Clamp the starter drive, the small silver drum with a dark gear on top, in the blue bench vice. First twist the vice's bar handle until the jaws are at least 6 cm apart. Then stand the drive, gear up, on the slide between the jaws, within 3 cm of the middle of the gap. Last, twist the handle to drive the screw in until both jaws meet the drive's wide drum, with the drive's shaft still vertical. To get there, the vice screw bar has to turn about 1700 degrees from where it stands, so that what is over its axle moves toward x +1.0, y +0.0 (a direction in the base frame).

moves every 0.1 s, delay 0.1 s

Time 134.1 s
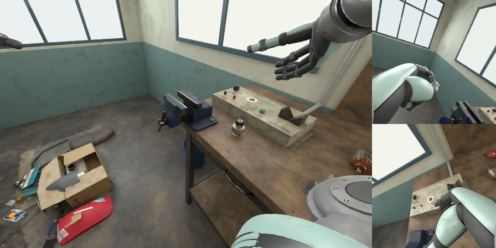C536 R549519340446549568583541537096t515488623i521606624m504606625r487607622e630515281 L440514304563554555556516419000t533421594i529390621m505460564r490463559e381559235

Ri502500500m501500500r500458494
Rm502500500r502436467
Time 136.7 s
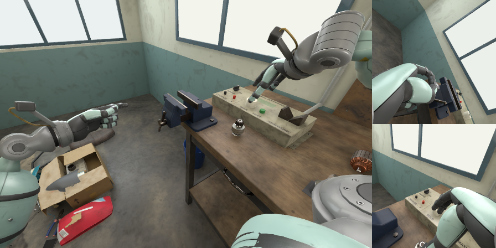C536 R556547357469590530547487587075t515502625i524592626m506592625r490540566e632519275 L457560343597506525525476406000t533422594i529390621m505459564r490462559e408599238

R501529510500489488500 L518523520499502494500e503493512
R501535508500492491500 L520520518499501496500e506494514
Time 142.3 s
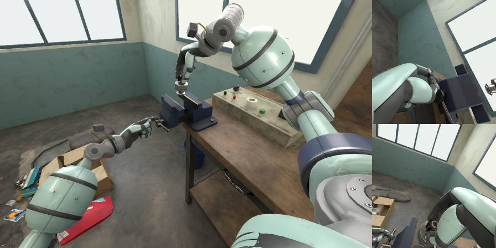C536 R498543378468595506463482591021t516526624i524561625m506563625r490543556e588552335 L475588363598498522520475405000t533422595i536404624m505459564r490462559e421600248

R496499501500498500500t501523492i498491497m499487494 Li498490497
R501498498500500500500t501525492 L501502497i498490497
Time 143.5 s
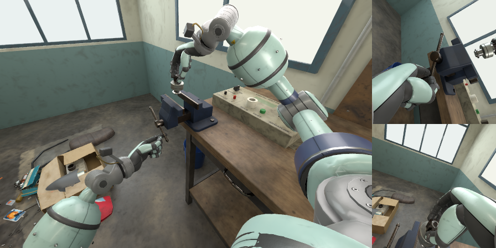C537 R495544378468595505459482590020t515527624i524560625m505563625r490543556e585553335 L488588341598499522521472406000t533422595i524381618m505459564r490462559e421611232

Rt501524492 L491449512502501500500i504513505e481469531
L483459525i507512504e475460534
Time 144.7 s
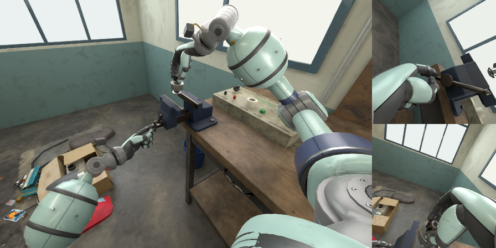C536 R495544378468595505459482590020t515527624i524561625m505563625r490543556e585553336 L477595355598498522521475405000t533422595i540387618m505459564r490462559e421605241

L529486457i490501501
L524469465i490506504
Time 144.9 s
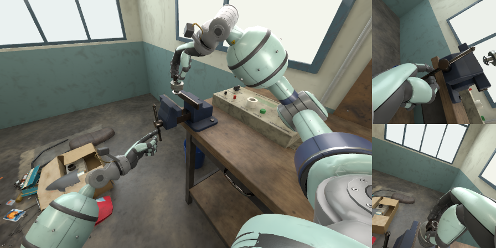C537 R495544378468595504459482590021t515526624i524561625m506564625r490543556e585553335 L483594346597498522521474406000t533422595i536374612m505459564r490462559e420609235

L515456479i492512507
L505449493i497516509
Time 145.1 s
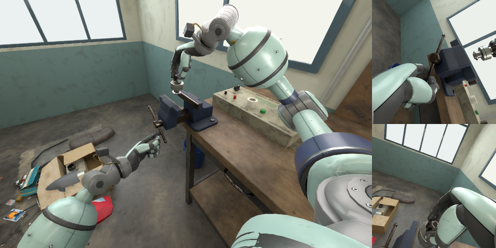C537 R495544378468595504459482590021t515526624i524561625m506564625r490543556e585553335 L486588341598499522521472406000t533422595i526371611m505459564r490462559e419610232

L493451511i501518510
L484458525i507518510
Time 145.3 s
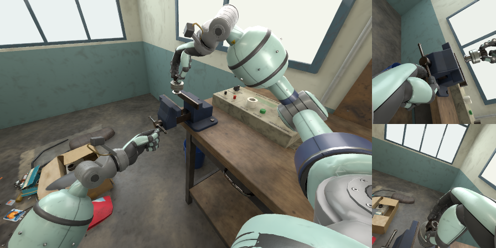C537 R495544378468595505460482590021t515526624i524561625m506564625r490543556e585553335 L485579341598499522521470407000t533422595i515376613m505459564r490462559e419608234

L477474535i511514507
L474493540i513508504
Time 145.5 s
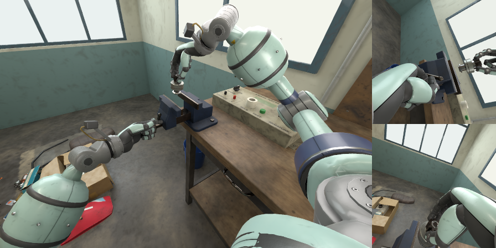C536 R495543378468595505460482590021t515526624i524561625m506564625r490543556e585553336 L481571348598498521520470407000t533422595i515395622m505459564r490462559e417603241

L476518537i511503501
L481535530i508500500
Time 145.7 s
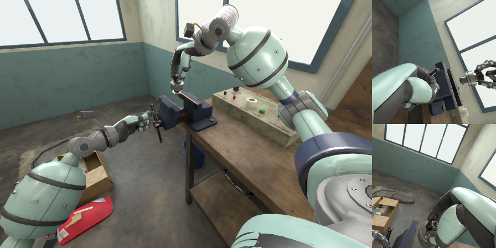C536 R495543378468595505460482590021t515526624i524561625m506564625r490543556e585553336 L475571356598498521520472406000t533422595i522404625m505459564r490462559e416598246

L491549515i507496499
L501555500i505490498
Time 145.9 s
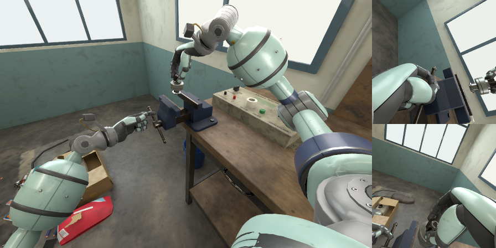C536 R495543378468595505460482590021t515526624i524561625m506564625r490543556e585553336 L472578362598498521520474406000t533422595i529411626m505459564r490462559e417598248

L513553483i503489498e512521484
L521544469i498488497
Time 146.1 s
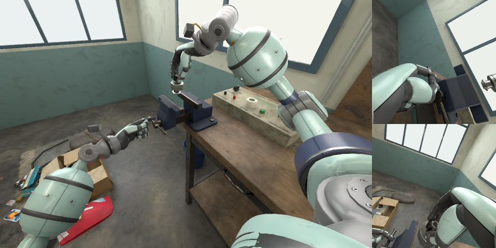C536 R495544378468595505460482590021t515526624i524561625m506564625r490543556e585553336 L472588361598497521520475405000t533422595i537403624m505459564r490462559e420601247

L528527459i494492498
L531509454i491496500
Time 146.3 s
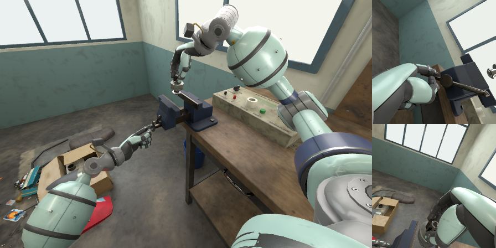C536 R495544378468595505459482590021t515526624i524561625m506564625r490543556e585553336 L476594354598498522521475405000t533422595i542388619m505459564r490462559e421606240

L529487457i490500502
R502498497 L524469465i490508505
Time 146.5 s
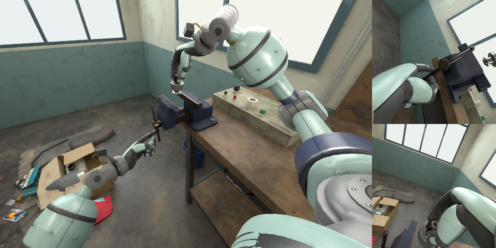C537 R495544378468595504459482590021t515526624i524561625m506564625r490543556e585553335 L481594345597498522521474406000t533422595i538376613m505459564r490462559e421610233

R501503497500500498500 L516456479i493511507
R501508498499500496500 L506449493i497515509e484478521
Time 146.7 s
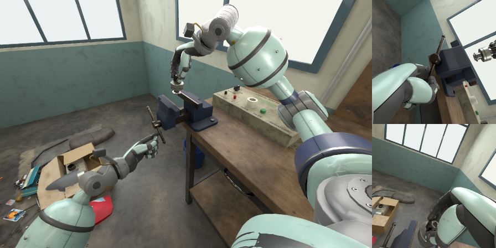C537 R495544378468595505459482590021t515526624i524561625m506564625r490543556e585553335 L485587340597499523521472406000t533422595i527371611m505459564r490462559e420611230

R501513498498500496500m499486493 L494451510i501518509e478468531
R501517499498500496500 L485458524i506520510e484466534
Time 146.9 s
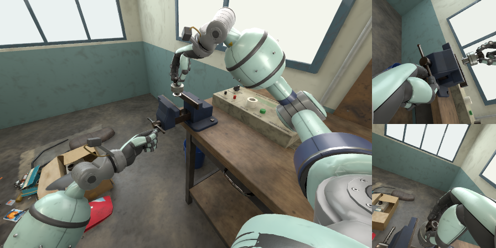C537 R495547378472596503459485590021t515526624i524561625m506564625r490543556e585553336 L484578341597499522521470407000t533422595i516376614m505459564r490462559e417608234

R501522499 L478474535i511514507
R502523499t502525492m500486494 L474493540i511508503
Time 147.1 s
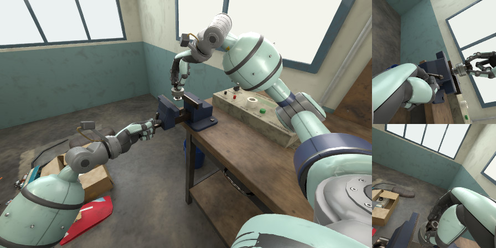C536 R495551379474597502458487590020t515526624i524561625m505563625r490543556e584554336 L480571347598498521520470407000t533422595i517396623m505459564r490462559e414602240

R501524500 L477515536i509504501
R501521500 L483527528i507501500
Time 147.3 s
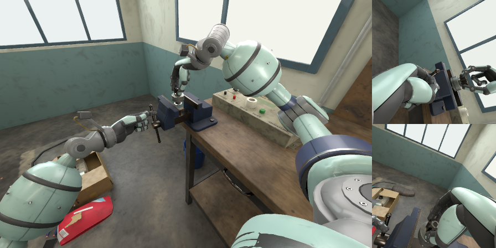C536 R495557379474597502458487590020t515526624i524561625m505563625r490543556e586556335 L474571355598498521520472406000t533422595i523405626m505459564r490462559e413597246

R501518500 L490532517i507495499
R502514500 L495530509i505490498
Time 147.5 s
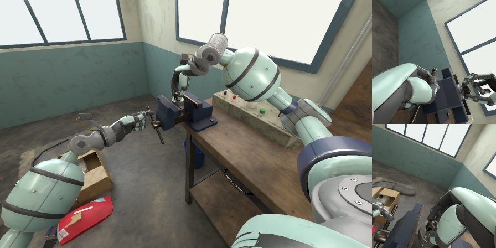C536 R495561379474597502458487590020t515526624i524561625m506563625r490543556e588558334 L471576360598498521520473406000t533422595i528410626m505459564r490462559e415596247

R502511499 L499521504i504489497
R501507499 Li502488497
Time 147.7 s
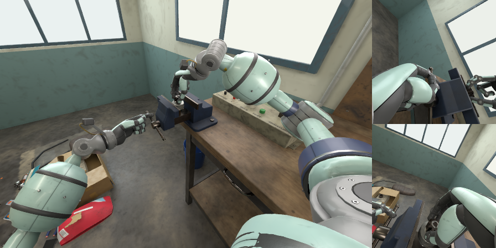C536 R495564379474597502459487590020t515526624i524561625m506563625r490543556e589559333 L470581362598498521520474406000t533422595i532406626m505459564r490462559e416598248

Li501490497
R501500499 Li500490497
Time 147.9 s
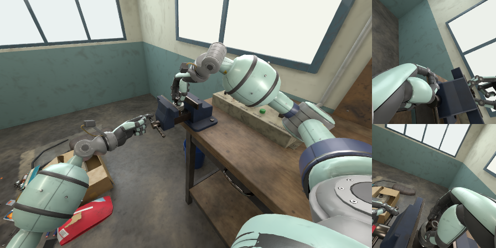C536 R495565378474597502458487590020t515526624i524561625m506563625r490543556e590559332 L470582362598498521520473406000t533422595i534399624m505459564r490462559e417598247

Li499490496
Li498490496
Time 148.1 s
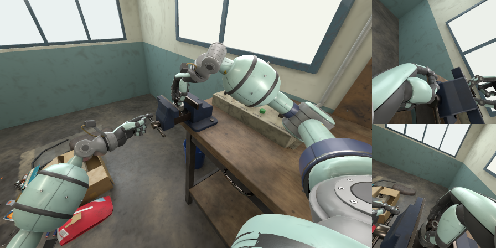C536 R495566379474597502458487590020t515527624i524561625m506563625r490543556e590559332 L470583362598498521519473406000t533422595i534394622m505459564r490462559e417598248

R501500499 Li497492497
Li496495498
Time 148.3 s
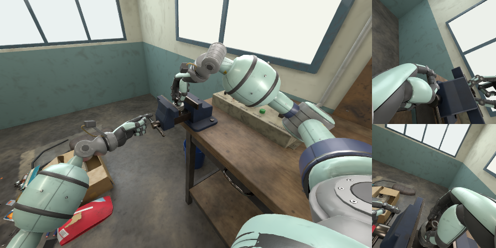C536 R495566379474597502458487590020t516527624i524561625m506563625r490543556e590559332 L470583362598498521520473406000t533422595i534389620m505459564r490462559e417598248

Li496496498
Li495497499
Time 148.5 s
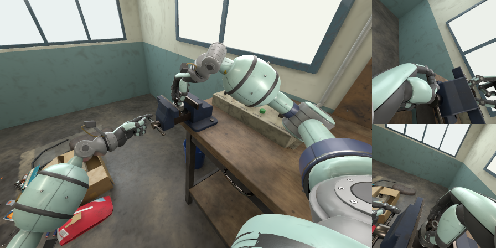C536 R495566379474597502458487590020t516527624i524561625m506563625r490543556e590559332 L470583362598498521520473406000t533422595i532386619m505459564r490462559e417598248

Li495496499
Li495497499
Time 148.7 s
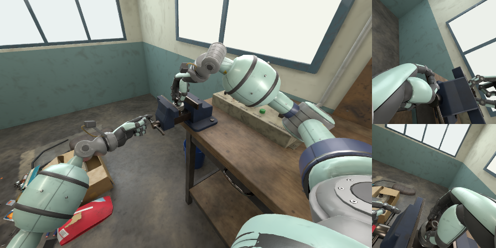C536 R495565379474597502458487590020t516527624i524561625m506563625r490543556e590559332 L470583362598498521520473406000t533422595i530385619m505459564r490462559e417598248

Li496500500
Li498501501
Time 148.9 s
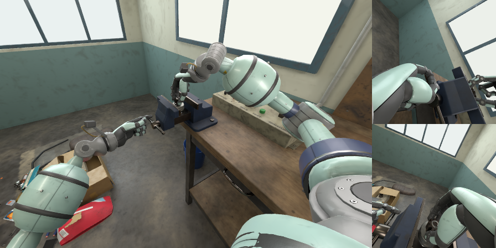C536 R495566379474597502458487590020t516527624i524561625m506563625r490543556e590559332 L470583362598498521520473406000t533422595i528384618m505459564r490462559e417598248

Li498504502
Rt500521494i498492498m500487495 L501498498i499503501
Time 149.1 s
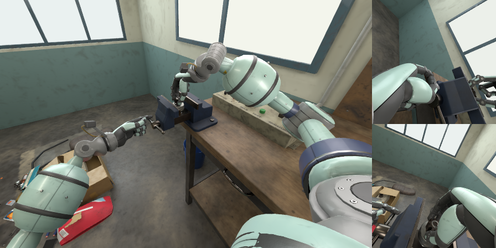C536 R495566379474597502458487590020t516527624i524561625m506563625r490543556e590559332 L470583362598498521520473406000t533422595i527384619m505459564r490462559e417598247

Rt500509498i499497499m500495498 L502490496i499506502
Rt500499500i500500499m499500500 L504480494i500505502
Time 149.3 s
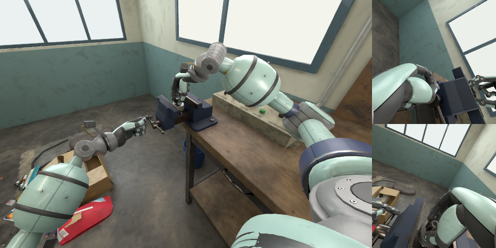C536 R495565379474597502458487590021t515526624i524561625m506564625r490543556e590559332 L470583362598498521520473406000t533422595i527387620m505459564r490462559e417598247

Ri500501500m500501500 L509471487i501503501
Rt500499500 L515468478i502501500
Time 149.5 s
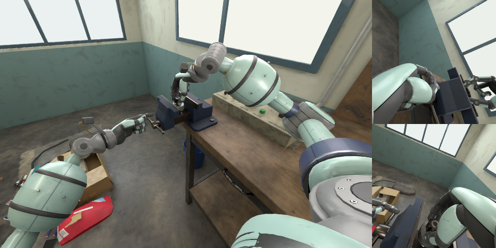C536 R495566379474597502458487590023t515525624i524562625m505565625r490543556e590559332 L471578361598498521520473406000t533422595i527390621m505459564r490462559e416597247

Ri500501500m501501500 L520475469
R501499499500500500500t500498500i500502500m500502500 L524486463i501499500
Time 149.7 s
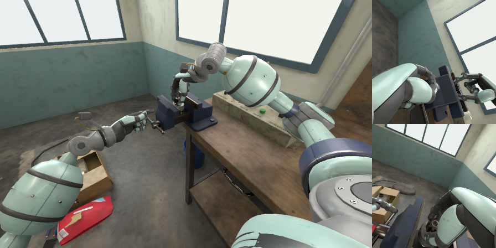C536 R495566379474597502458487590025t516524624i524563625m506566625r490543556e590559332 L474571355598499521520473406000t533422595i528391621m505459564r490462559e414597246

R501492499t500495500i500508500m500506500r500499502 L525502463
R501481498t500492500i500513500m500510500r500499505 L524515466
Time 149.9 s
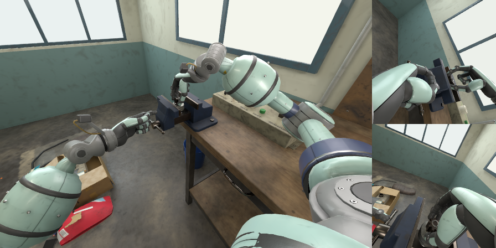C536 R495566379475597502458488590027t516524624i524564625m506567625r490543556e590559332 L479570348598499522520473406000t533422595i528390621m505459564r490462559e412599243

R502470496t500491500i500513500m500511500r500497506 L518524473
R504462492t500490500i500512500m500511500r500498506 L513527481
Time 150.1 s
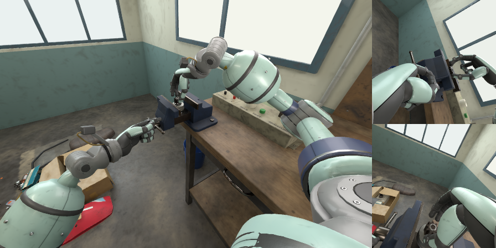C536 R495561378475597502458487590039t516519624i524573625m506573625r490542559e589558333 L483574341598499522520473406000t533422595i528390621m505459564r490462559e413603238

R509462482t500491500i500509500m500509500r500499505 L507531491e501507489
R514467472t500495500r500500504 L502537499
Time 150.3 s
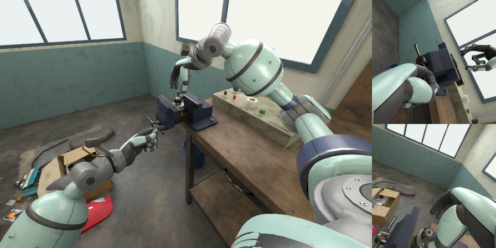C536 R496553376474597502458487590052t515513624i524580625m506580626r490540562e587555334 L485580338598498522520473406000t533422595i531389621m505459564r490462559e415607234

R517473467 L494543511i497500500
R517476466 L486542524i497499500
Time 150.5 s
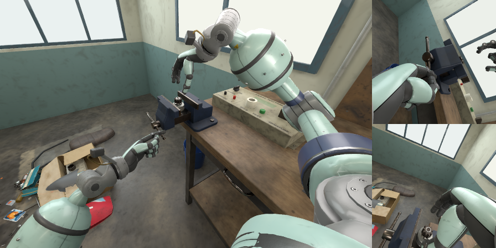C536 R499546370474597502458487590059t515510624i524583625m506584625r490540565e588552335 L485588339598498521520475405000t533422595i533392622m505459564r490462559e415609232

R514481471 L481529532i497496499
R511485478 L480516533i496494498
